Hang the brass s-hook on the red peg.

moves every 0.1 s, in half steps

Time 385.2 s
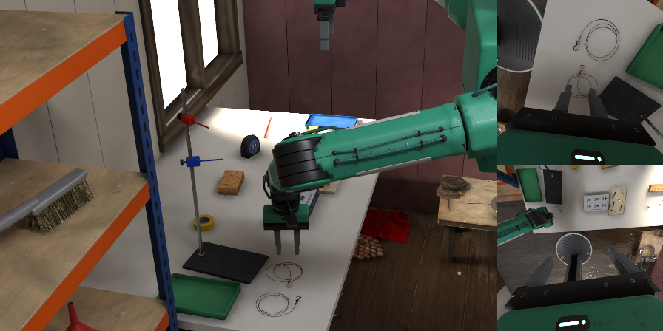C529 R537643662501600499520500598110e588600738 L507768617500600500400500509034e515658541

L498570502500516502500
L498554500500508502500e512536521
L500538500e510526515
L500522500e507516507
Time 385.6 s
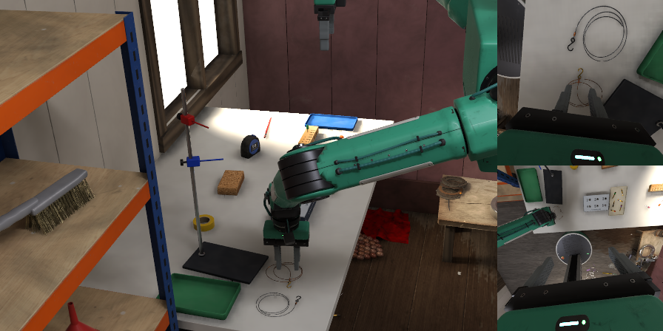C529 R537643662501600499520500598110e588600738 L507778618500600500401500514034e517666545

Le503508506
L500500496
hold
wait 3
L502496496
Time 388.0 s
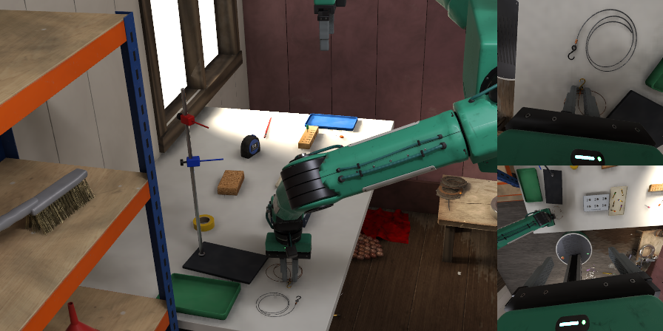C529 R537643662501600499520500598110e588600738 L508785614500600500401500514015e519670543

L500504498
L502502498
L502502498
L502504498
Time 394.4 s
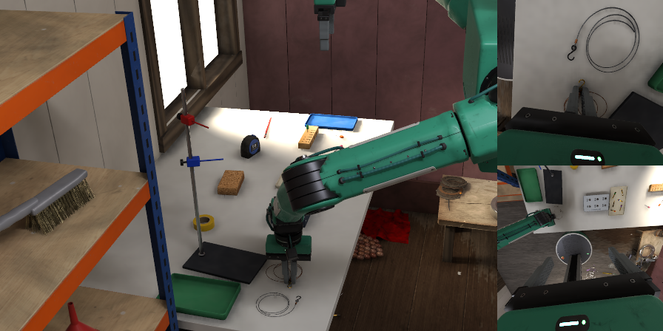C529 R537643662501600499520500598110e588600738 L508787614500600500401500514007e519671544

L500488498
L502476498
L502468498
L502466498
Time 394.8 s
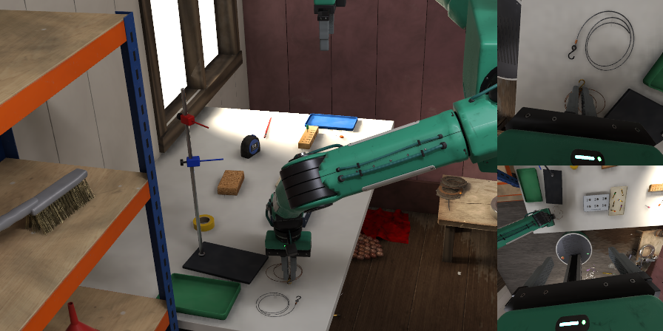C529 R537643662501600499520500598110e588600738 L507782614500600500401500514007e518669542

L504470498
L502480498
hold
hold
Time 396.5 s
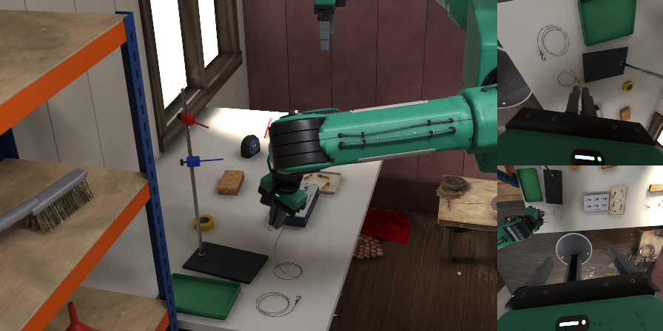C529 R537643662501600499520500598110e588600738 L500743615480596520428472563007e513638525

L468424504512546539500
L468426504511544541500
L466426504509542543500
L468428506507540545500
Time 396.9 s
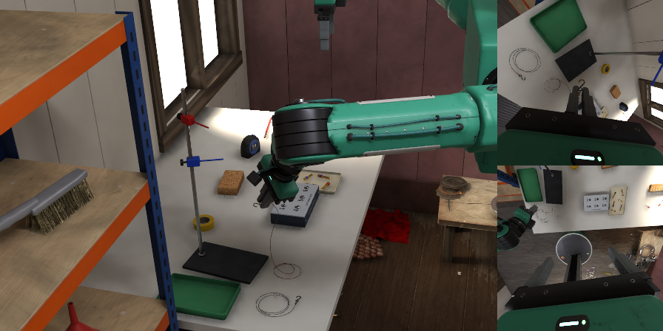C529 R537643662501600499520500598110e588600738 L491726616461584539468448580007e515630516

L469430508505538548500
L469434508506536552500
L467436508504534554500
L469438508504530554500
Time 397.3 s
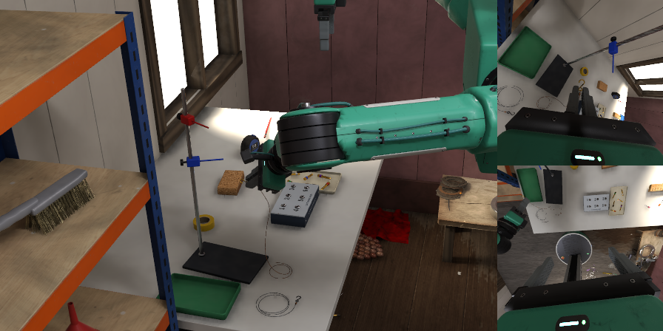C529 R537643662501600499520500598110e588600738 L484712618446565554511442581007e517629508

L469438509502526556500
L473442509502524558500
Re494502499 L473446509500522558500e506532481
L473448509501518560500e503534488
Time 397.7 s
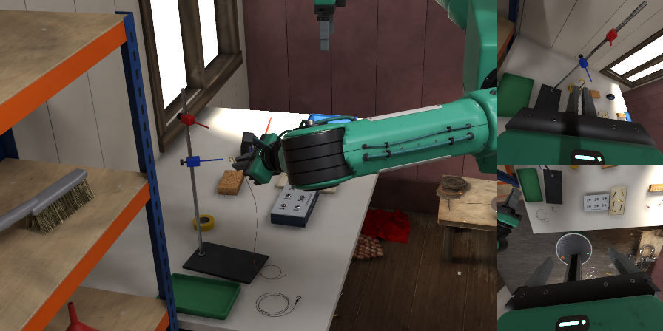C529 R537643662501600499520500598110e588601738 L479701620437544564543451576007e518634502

L475450511501514560500
L479456510501510560500
L479456512501506560500
L485466512500504554500
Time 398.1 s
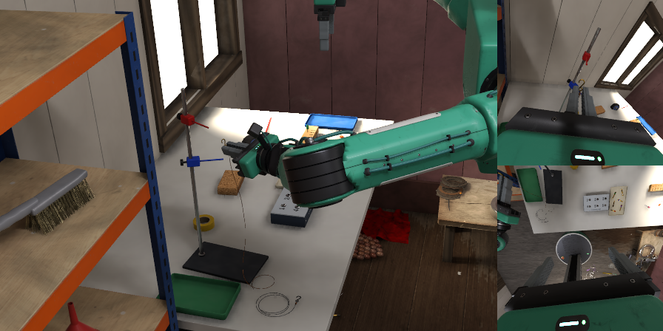C529 R537643662501600499520500598110e588601738 L472690623430512570568480571007e519642502

L489472509501502546500e496528519
L493480507502500534500
L496486504500500522500
L500492502499500512500
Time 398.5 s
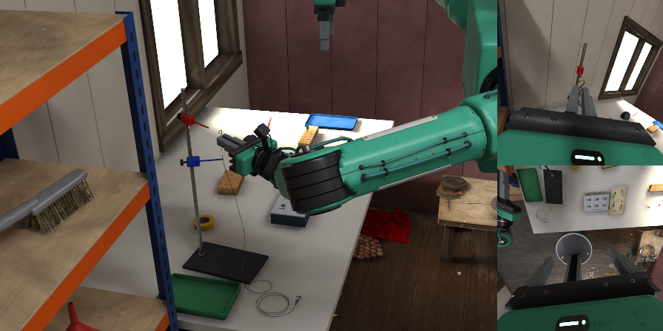C529 R537643662501600499520500598110e588601738 L470686625430494571571498570007e518646504

L502494500501500506500
L502498500
hold
hold
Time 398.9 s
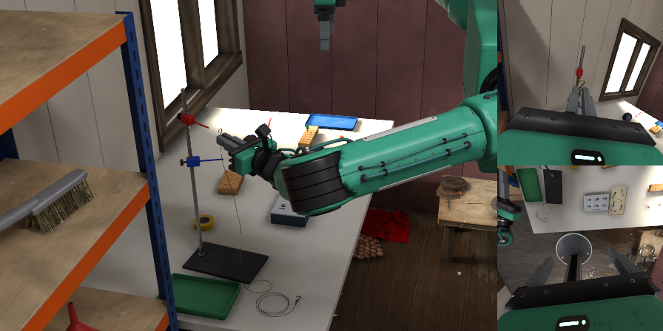C529 R537643662501600499520500598110e588601738 L470686625430491571571500570007e518647505

hold
hold
L496498502
L489498509
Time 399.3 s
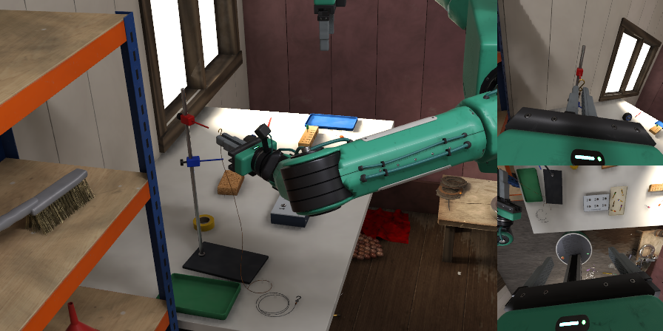C529 R537643662501600499520500598110e588601738 L470686625430492571571500570007e518647505

L482498516500498500500
L478500521
L480500518
L485498514
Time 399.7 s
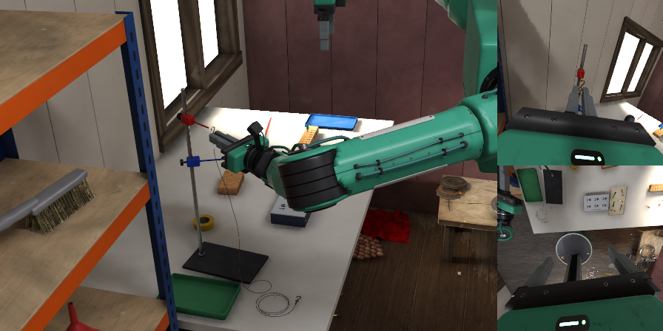C529 R537643662501600499520500598110e588601738 L465686629429492570571500571007e517647509

hold
L500496502
hold
hold
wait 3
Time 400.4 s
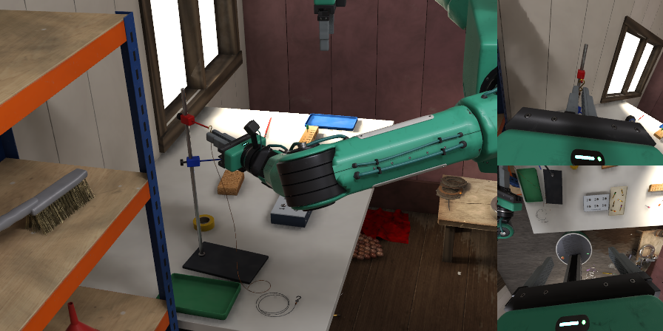C529 R537643662501600499520500598110e588601738 L464686630429492570571500571007e516647510

L500500500
L498502504
L497502506
L497500508
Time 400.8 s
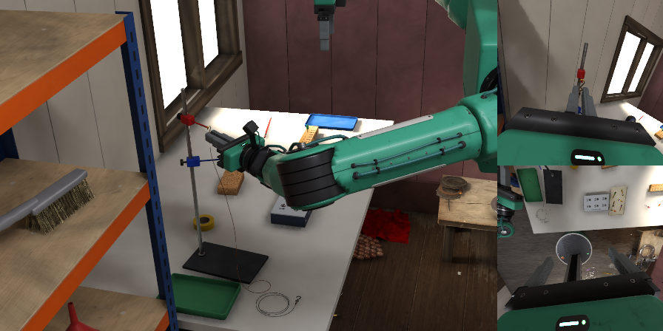C529 R537643662501600499520500598110e588601738 L463687631429492570571500571007e516648511

L497500506
L496500504
L496498504
L497496506
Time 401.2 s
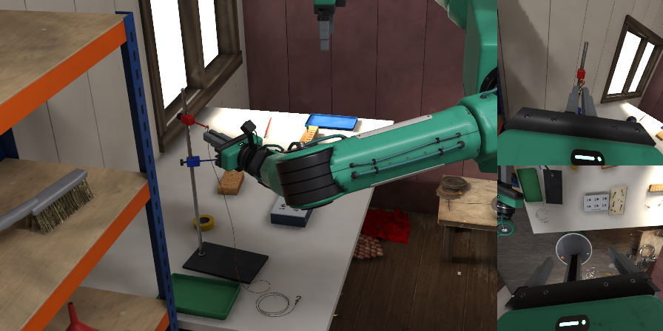C529 R537643662501600499520500598110e588601738 L462687633429492570571500571007e516649513

L495498507
L495498507e497498512
L495498507e496500519
L493496507e497500512
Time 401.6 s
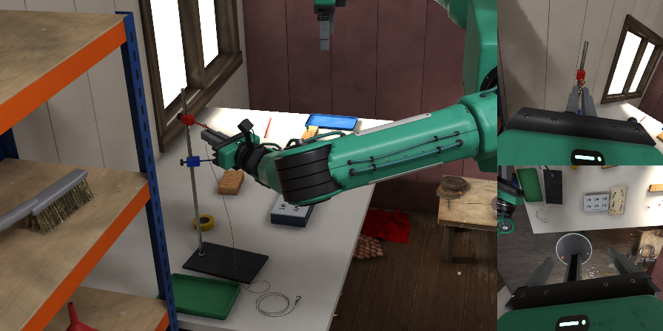C529 R537643662501600499520500598110e588600738 L460687634429492570571500571007e515648515

L495498507e498506514
L495498507e498504514
L495498507e498502514
L494498505
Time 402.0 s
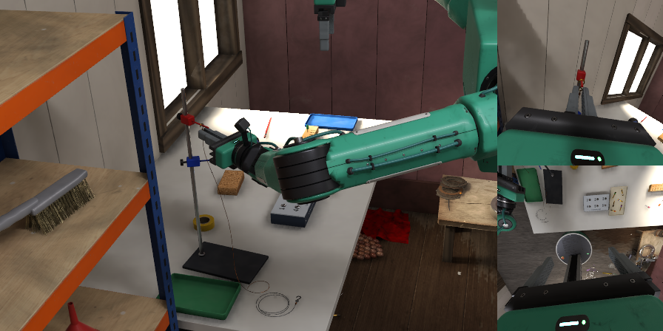C529 R537643662501600499520500598110e588600738 L458687636429492570571500571007e515648517

L494496505
L495498507
L495498507
L496500504
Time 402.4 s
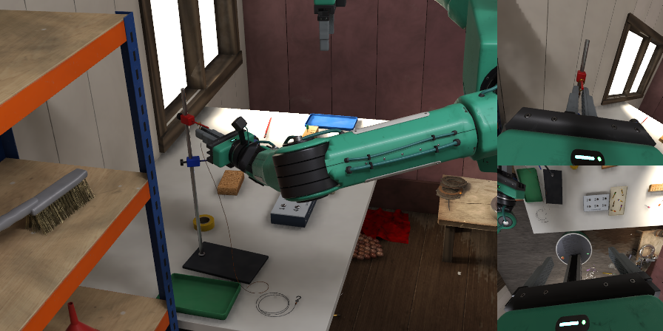C529 R537643662501600499520500598110e588600738 L457687638429492570571500571007e515649519

L498500502
L500500502
L500500500
hold
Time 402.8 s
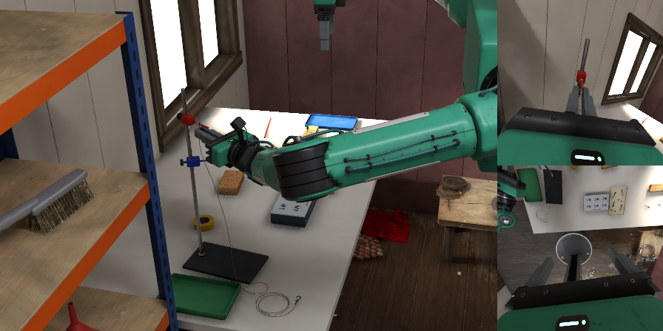C529 R537643662501600499520500598110e588600738 L456688638430491570571500571007e515649519

L502502498
L502498498
hold
hold
hold
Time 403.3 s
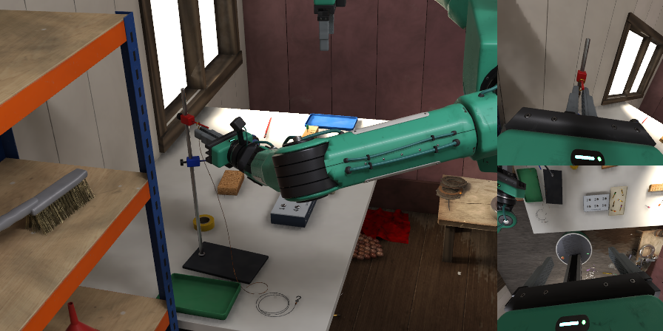C529 R537643662501600499520500598110e588600738 L456688638429492570571500571007e515649519

hold
hold
L502496498500500500513
hold
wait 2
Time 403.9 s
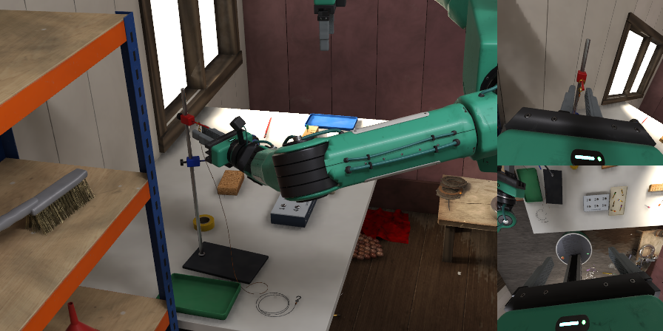C529 R537643662501600499520500598110e588600738 L456687638429492570571500571020e515649519

L508498495502500502507
L517500486
L525502475500500500507
L534502464
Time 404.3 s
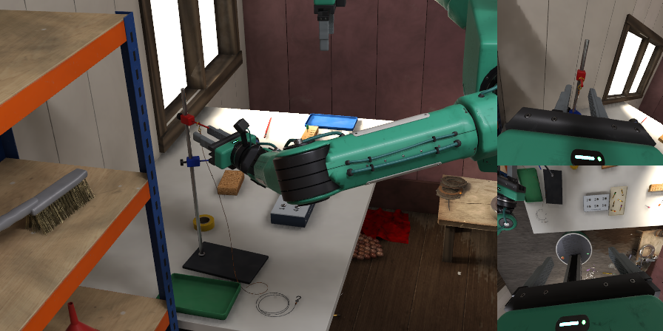C529 R537643662501600499520500598110e588600738 L458688637430491570571500571034e515649517

L543504453500500500511
L554506446e513500450
L555506448500500500505
L544502457
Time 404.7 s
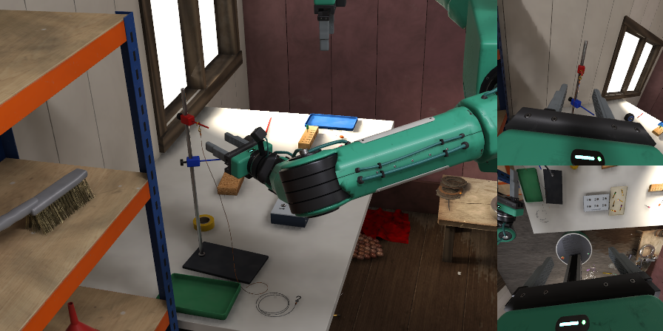C529 R537643662501600499520500598110e588600738 L469689626429492570570500571050e518649506

L529502473
hold
hold
hold
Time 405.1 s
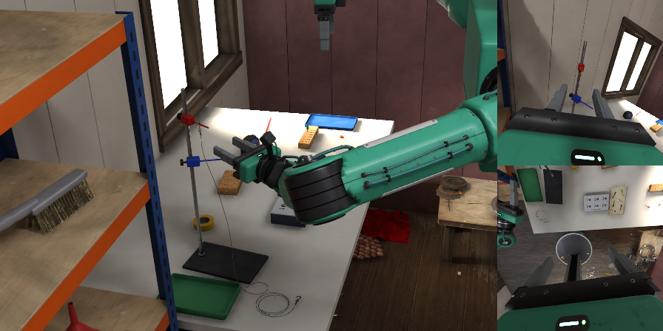C529 R537643662501600499520500598110e588600738 L472690622429492570571500571050e519650503

hold
hold
hold
hold
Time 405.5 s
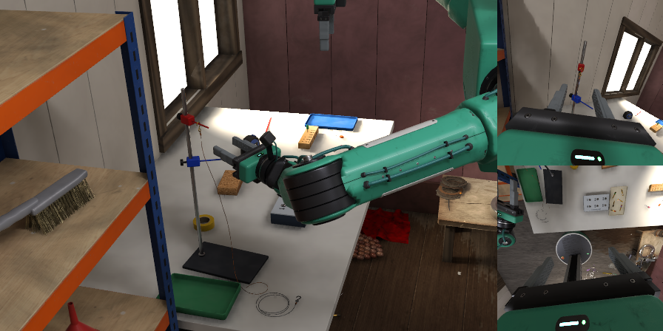C529 R537643662501600499520500598110e588600738 L472690623429492570571500571050e519650503

L502498498
hold
hold
hold
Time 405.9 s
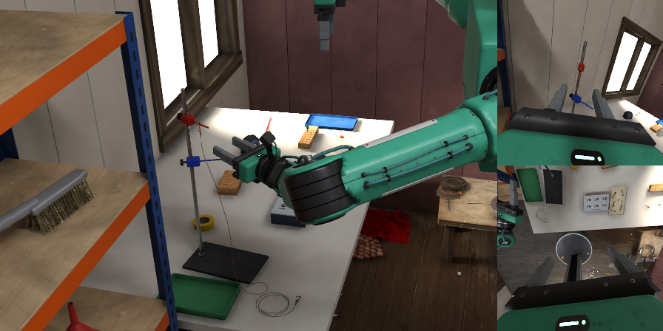C529 R537643662501600499520500598110e588600738 L472690622429492570571500571050e519650503

done
